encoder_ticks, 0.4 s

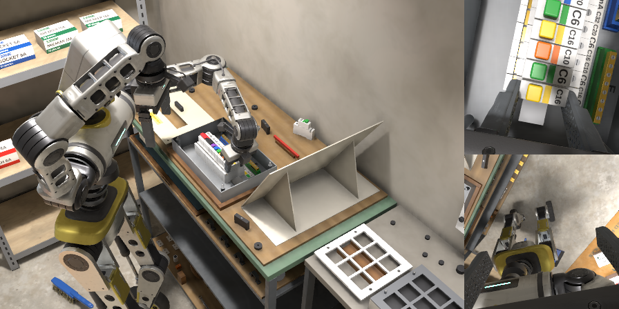R joints 168 28 -122 80 -27 115 -133, 296 -168 533, 0 0 -100, 0 -100 0, 110. L joints 86 42 -96 103 90 -100 -164, 387 216 81, -24 24 -94, 71 70 0, 44. Torso joints 467. Base. Camera 664 -1083 1281, -16 74 -66, 98 19 -3
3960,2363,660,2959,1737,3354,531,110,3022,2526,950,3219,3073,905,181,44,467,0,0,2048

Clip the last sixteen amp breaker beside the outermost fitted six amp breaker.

3957,2359,660,2953,1737,3356,529,110,3016,2529,948,3220,3068,912,180,34,466,0,0,2048
